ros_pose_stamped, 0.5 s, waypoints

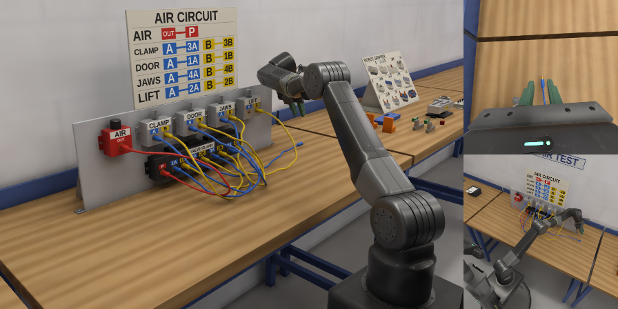R 736 -385 138, 8 -50 -86, -99 -15 0, 26. Base. Camera -362 846 555, 73 -59 -34, -64 -77 -1
pose: {position: {x: 0.7361, y: -0.3847, z: 0.1381}, orientation: {x: 0.733, y: -0.629, z: 0.197, w: 0.170}}
gripper: {position: 0.0263}
base: {forward: 0.0000, left: 0.0000, turn_left: 0.000}

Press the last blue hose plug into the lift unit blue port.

pose: {position: {x: 0.7355, y: -0.3848, z: 0.0546}, orientation: {x: 0.731, y: -0.631, z: 0.195, w: 0.170}}
base: {forward: -0.0001, left: 0.0000, turn_left: 0.000}
